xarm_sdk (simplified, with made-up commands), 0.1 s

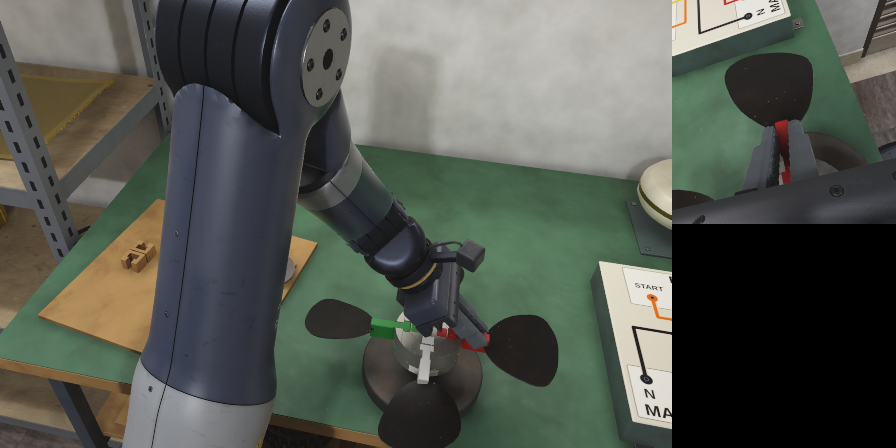R 452 -129 113, 22 -64 -74, -95 -33 0, 12. Base. Camera -50 -201 692, 66 38 -65, 51 -86 2
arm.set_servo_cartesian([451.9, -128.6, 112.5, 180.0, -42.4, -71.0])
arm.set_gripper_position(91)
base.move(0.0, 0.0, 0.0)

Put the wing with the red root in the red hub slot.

arm.set_servo_cartesian([451.9, -128.9, 107.2, 179.9, -42.5, -70.9])
arm.set_gripper_position(0)
base.move(-0.1, 0.0, 0.0)
